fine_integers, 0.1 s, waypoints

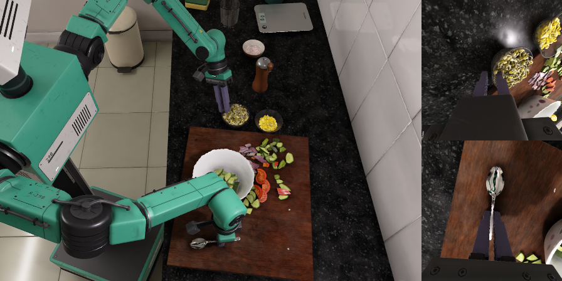R 541 -54 30, -5 -2 -100, -46 89 0, 6. L 413 367 37, 31 -35 -88, 88 -24 41, 15. Camera 612 -341 1021, -17 50 -85, 94 33 0
54099,-5399,3043,7320,-30021,192,601,41291,36742,3737,21508,15522,639,1480

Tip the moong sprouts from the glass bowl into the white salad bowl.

54107,-5433,2999,7238,-30030,151,344,41229,36722,3659,21514,15527,637,878
